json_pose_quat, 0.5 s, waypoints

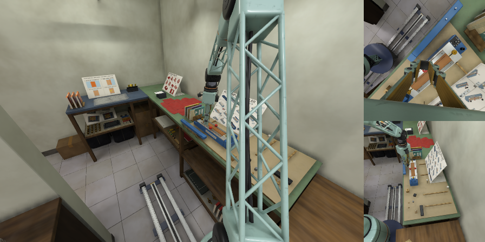R 632 -430 149, -1 1 -100, 60 -80 -1, 27. Base. Camera 56 162 648, 72 -45 -53, -53 -85 0
{"arm": {"position": [0.632, -0.430, 0.149], "rotation": [0.004, -0.949, -0.315, 0.004], "gripper": 0.027}, "base": [0.000, 0.000, 0.000]}

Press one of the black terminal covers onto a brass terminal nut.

{"arm": {"position": [0.707, -0.470, 0.156], "rotation": [0.001, -0.815, -0.580, 0.002], "gripper": 0.000}}
